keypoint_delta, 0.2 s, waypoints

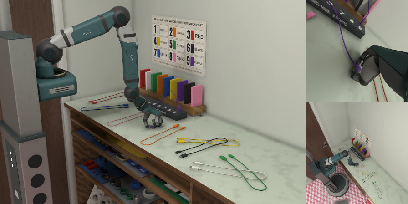R -6 737 1777, -2 100 -1, 96 2 29, 3, tips 17 34 105, 18 59 106, 6 44 71. Base. Camera 732, 0 32 95, 100 1 0

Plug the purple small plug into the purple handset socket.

R498498499504500503496500501t500501499i500499500m500500495 B500500500
